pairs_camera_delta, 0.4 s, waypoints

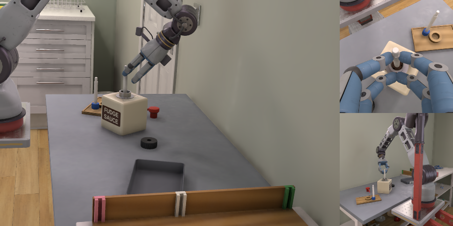R -122 -119 1585, -67 63 40, 26 -30 92, 6, tips 18 -11 146, 18 11 145, -18 5 143, -18 -5 143. Camera 600, 7 -94 -33

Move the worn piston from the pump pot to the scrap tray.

position x=+4 y=-39 z=-14 rotation rx=+0.1 ry=-0.1 rz=+0.2 grip=-6 thumb thumb_x=+0 thumb_y=+15 thumb_z=-8 index index_x=+0 index_y=-24 index_z=-12 middle middle_x=+0 middle_y=-18 middle_z=-10 ring ring_x=+0 ring_y=+18 ring_z=-9
